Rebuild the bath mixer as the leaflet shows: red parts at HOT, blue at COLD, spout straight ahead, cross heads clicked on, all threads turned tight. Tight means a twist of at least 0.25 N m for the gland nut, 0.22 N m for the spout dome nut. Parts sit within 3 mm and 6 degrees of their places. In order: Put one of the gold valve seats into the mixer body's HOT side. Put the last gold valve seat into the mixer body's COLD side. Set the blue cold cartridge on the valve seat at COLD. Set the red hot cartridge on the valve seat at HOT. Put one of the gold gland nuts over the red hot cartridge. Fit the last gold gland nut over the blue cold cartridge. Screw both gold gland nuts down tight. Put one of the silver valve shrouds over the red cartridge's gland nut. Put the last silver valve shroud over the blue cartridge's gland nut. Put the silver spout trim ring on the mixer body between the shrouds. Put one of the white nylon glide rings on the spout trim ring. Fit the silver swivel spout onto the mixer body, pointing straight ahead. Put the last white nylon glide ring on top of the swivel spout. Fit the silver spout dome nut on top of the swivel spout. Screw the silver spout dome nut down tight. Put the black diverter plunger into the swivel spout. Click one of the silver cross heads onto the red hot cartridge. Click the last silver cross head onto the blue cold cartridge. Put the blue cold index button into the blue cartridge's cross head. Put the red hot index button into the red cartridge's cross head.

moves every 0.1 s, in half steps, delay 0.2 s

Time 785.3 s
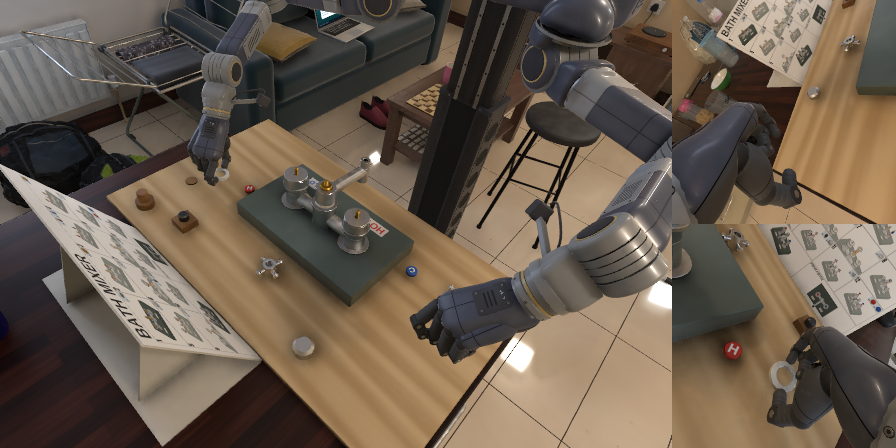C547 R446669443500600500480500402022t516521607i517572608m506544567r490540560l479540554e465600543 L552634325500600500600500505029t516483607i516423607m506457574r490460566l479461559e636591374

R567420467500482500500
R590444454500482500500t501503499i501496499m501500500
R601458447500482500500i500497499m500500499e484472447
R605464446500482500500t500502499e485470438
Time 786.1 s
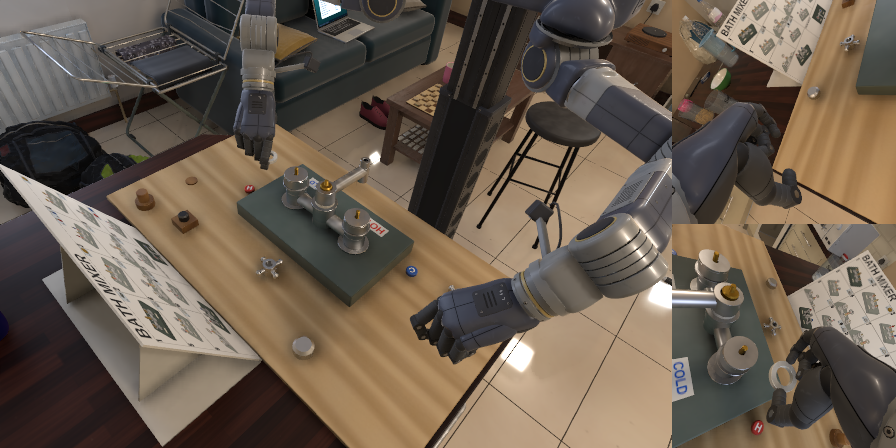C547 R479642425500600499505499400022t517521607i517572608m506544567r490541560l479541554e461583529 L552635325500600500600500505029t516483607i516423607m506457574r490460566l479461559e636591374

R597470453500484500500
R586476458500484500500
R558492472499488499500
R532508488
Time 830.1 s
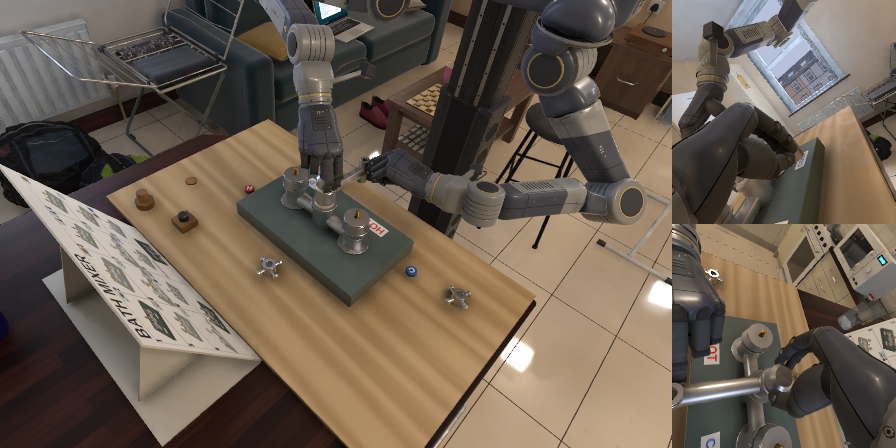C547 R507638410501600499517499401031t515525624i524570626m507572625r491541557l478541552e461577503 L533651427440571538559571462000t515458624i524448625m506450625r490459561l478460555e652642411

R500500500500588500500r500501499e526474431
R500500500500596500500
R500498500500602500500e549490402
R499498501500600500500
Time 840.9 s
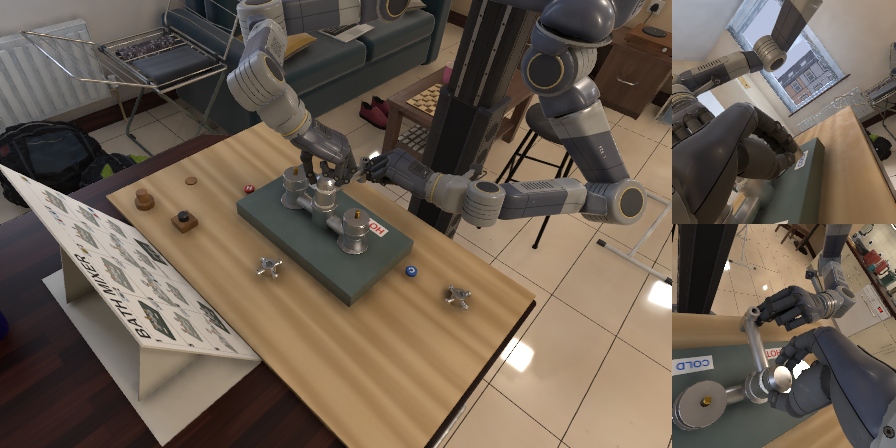C547 R507638409502600500599498510033t515523625i524571626m506571626r490540565l478539559e471595477 L533651427440571538559571461000t515458624i524448625m506450625r490459561l478460555e652642411

R500498503499570501500t502512497i499493498m500493498r500500497l501501497
R498498504499592501500r500500497e463502584
R498498504499600499500r500500497l500500498
R500498503499598499500e475466574
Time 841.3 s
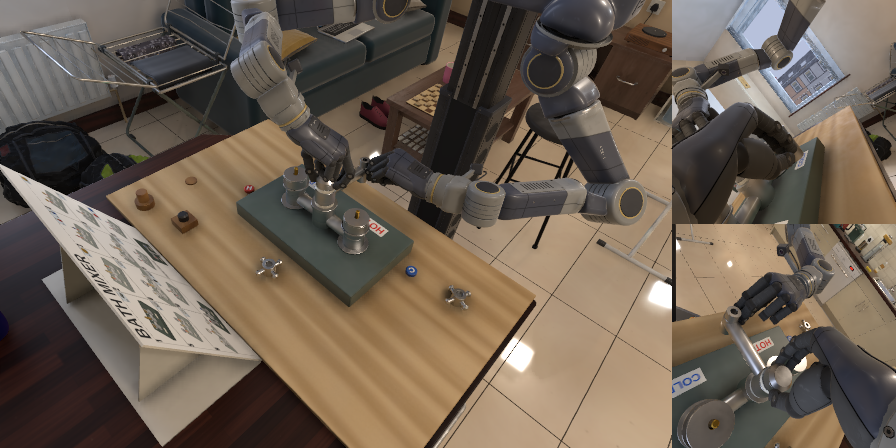C547 R507638409501600500595499470031t515525624i524571625m506570625r490540561l479540555e466596486 L533651427440571538559571462000t515458624i524448625m506450625r490459561l478460555e652642411

R500498503499592499500r500501497l500500498e483434559
R500498503499582499500
R500498503500572500500
R500498503500570500500r499501499l500501499
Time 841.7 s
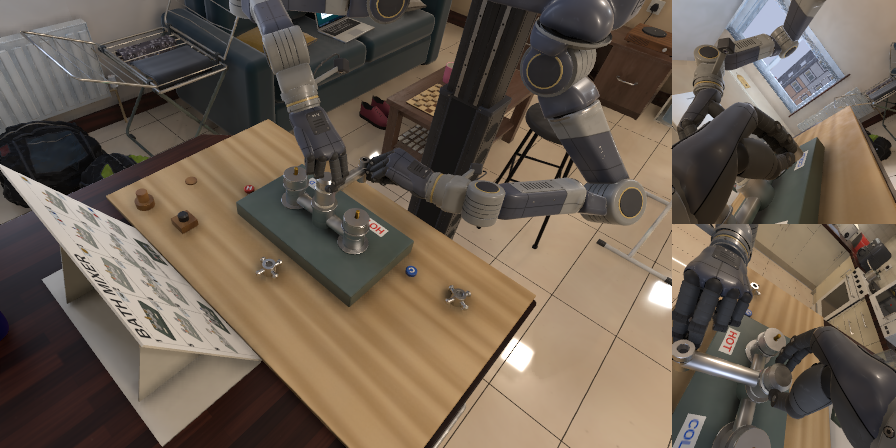C547 R507638409501600498552498415031t515525624i524571625m506570625r491540558l479540553e461589502 L533651427440571538559571462000t515458624i524448625m506450625r490459561l478460555e652643411

R500498503500570500500e506468486
R500498503500572500500
R500498503500576500500r500501499l500501499
R500498503500586500500
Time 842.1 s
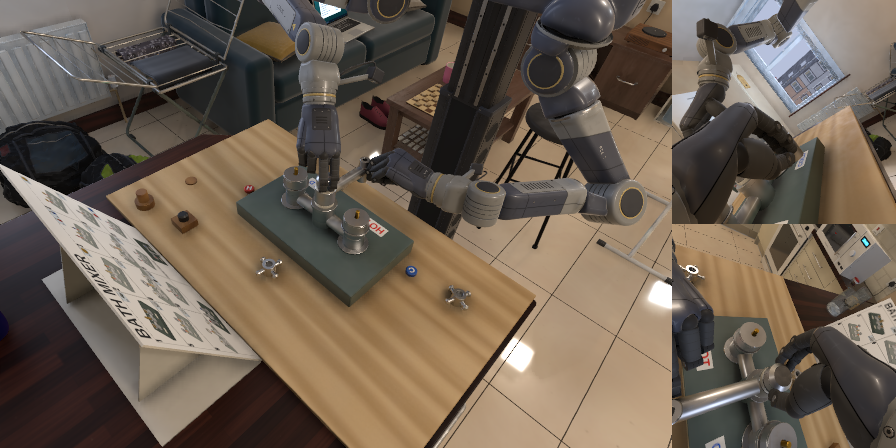C547 R507638410500600498502498400031t515525624i524571625m506570625r490541557l479541552e462577503 L533650427440571538559571461000t515458624i524448625m506450625r490459561l478460555e652642411

R501498501500596500500e531480418
R501498501500602500500
R501498501500604500500e553494401
R500498503500590500500
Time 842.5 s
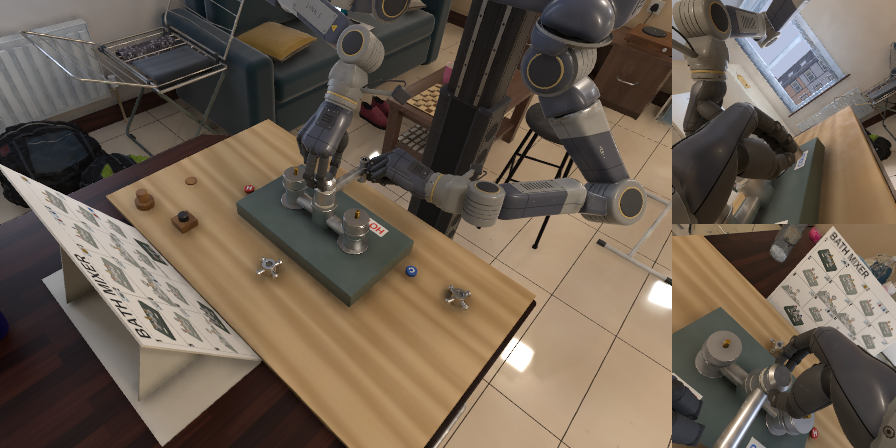C547 R507638410499600499440499420031t515524624i524570625m506569625r490542556l478542551e466573489 L533651427440571538559571462000t515458624i524448625m506450625r490459561l478460555e652642411

R500498503500570500500
R500498503500540500500
hold
hold
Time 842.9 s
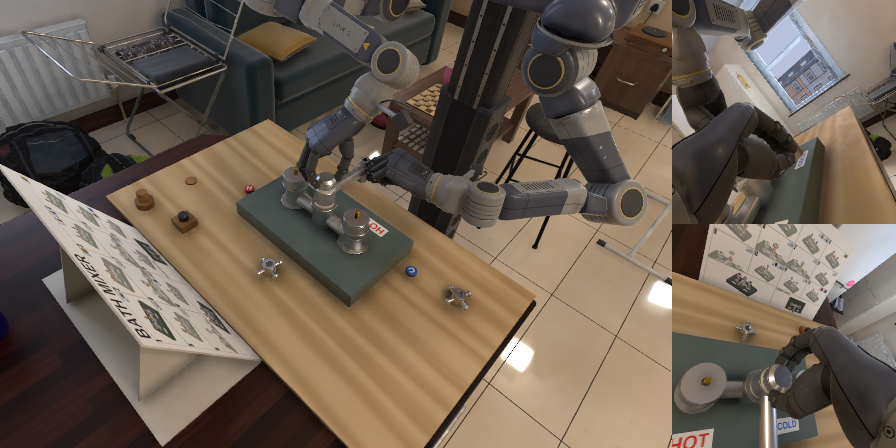C547 R507638409499600499405498468031t514524624i524570625m506569625r490542556l478542551e476574472 L533651427440571538559571462000t515458624i524448625m506450625r490459561l478460555e652642411

hold
Rt502510498i499495499m500496499r500501500
R498498504500494500500t500503500i500498500m500499500
R498498504500470500500t500499500i500501500m500501500r500499500e485488525
R498498504500444500500t500498500i500502500m500502500r500499500
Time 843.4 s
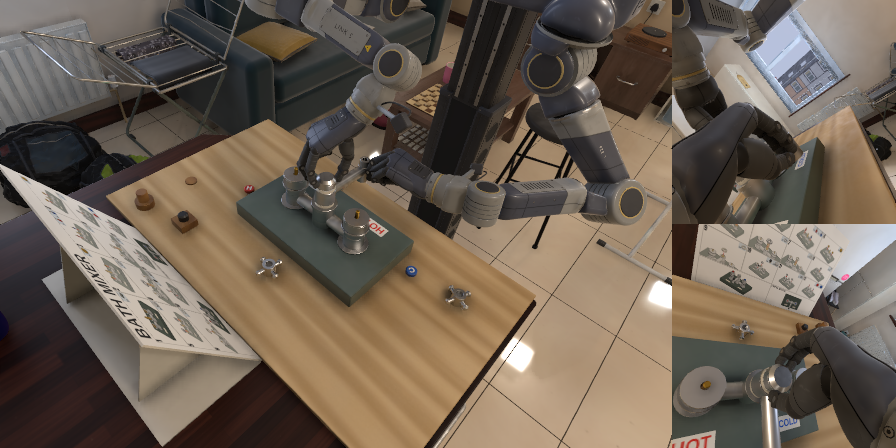C547 R507638410499600499405498470031t514524624i524570625m506569625r490542556l478542551e477575470 L533651427440571538559571462000t515458624i524448625m506450625r490459561l478460555e652642411

R498498504500420500500t499497500i500504500m500504500
R498500504500402500500e447502593
R500500503499396499500i500501500
R501498504499398499500t500499500i500501500m500502500r500500503l500500503e462504596
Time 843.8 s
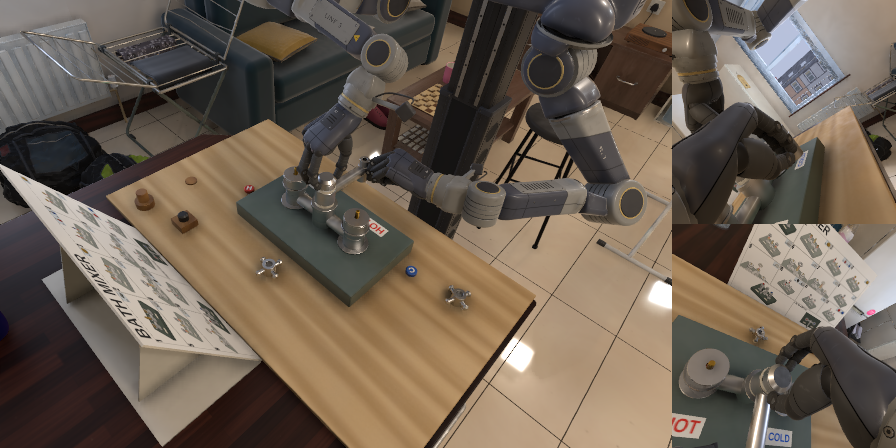C547 R507638410499600499423499436036t515521624i524572625m506571625r490542556l478542551e471573480 L533651427440570538559571462000t515458624i524448625m506450625r490459561l478460555e652642411

R503498503499410499500t501499500r500499504l500499503e476496575
R501498501499422499500l501498506
R501498499499428499500r500498503
R500498497497430497500r500498503l501499504
